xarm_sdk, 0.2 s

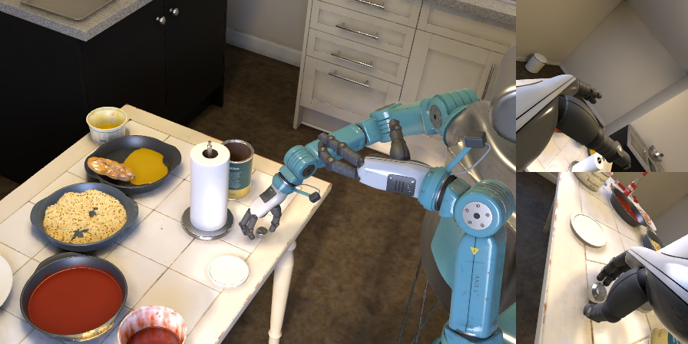R 446 -388 769, 0 0 -100, 99 16 0, 46, tips 15 16 124, 21 77 125, 4 78 125. L 469 63 1426, 0 -100 0, -99 0 12, 96, tips 15 12 123, 21 -106 124, 4 -106 125. Camera 900 816 2040, -26 -72 -64, -96 28 6
right.set_servo_cartesian([445.7, -388.0, 769.1, -179.9, 0.0, 99.2])
right.set_gripper_position(410)
right.move_thumb(15.2, 16.3, 124.2)
right.move_index(20.9, 77.3, 125.2)
right.move_middle(4.3, 77.9, 125.2)
left.set_servo_cartesian([469.1, 63.4, 1425.7, 91.1, -82.9, -1.1])
left.set_gripper_position(850)
left.move_thumb(15.1, 11.9, 123.1)
left.move_index(21.2, -105.6, 124.3)
left.move_middle(4.1, -106.1, 125.3)

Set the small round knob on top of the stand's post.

right.set_servo_cartesian([445.6, -387.9, 769.2, -179.9, 0.0, 99.2])
right.set_gripper_position(366)
right.move_thumb(15.2, 21.1, 124.2)
right.move_index(20.9, 72.4, 125.2)
right.move_middle(4.3, 72.9, 125.2)
left.set_servo_cartesian([469.0, 63.5, 1425.9, 90.9, -82.9, -0.9])
